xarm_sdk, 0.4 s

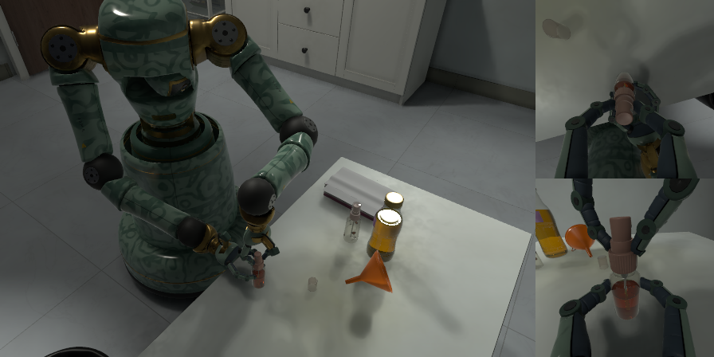R 490 182 42, 64 76 -13, 77 -64 0, 22, tips 0 -16 95, 0 17 96. L 494 185 83, 0 0 -100, 36 -93 0, 15, tips 0 12 96, 0 -13 96. Camera 1008 124 730, -76 12 -64, 16 99 0
right.set_servo_cartesian([490.2, 182.3, 42.3, -179.5, -82.5, 49.5])
right.set_gripper_position(227)
right.move_thumb(0.0, -16.2, 95.4)
right.move_index(0.0, 16.9, 96.0)
left.set_servo_cartesian([493.6, 184.9, 83.0, 179.9, -0.2, 21.0])
left.set_gripper_position(151)
left.move_thumb(0.0, 12.3, 95.8)
left.move_index(0.0, -13.4, 95.7)

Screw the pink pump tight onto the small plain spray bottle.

right.set_servo_cartesian([489.9, 181.7, 40.9, -179.5, -82.3, 49.5])
right.set_gripper_position(77)
right.move_thumb(0.0, 11.1, 78.7)
right.move_index(0.0, -21.0, 67.1)
left.set_servo_cartesian([492.4, 184.9, 75.8, 180.0, 0.1, -26.5])
left.set_gripper_position(0)
left.move_thumb(0.0, 4.2, 93.8)
left.move_index(0.0, -3.4, 93.6)
